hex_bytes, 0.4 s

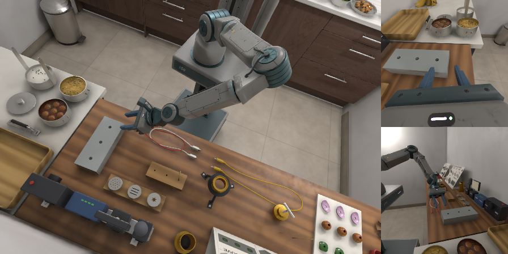R -147 801 436, -81 57 14, 17 0 99, 50. Base. Camera 881, 12 88 47, 99 -14 0

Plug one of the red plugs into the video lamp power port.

59286F71767D7EC8FD8CA800800800
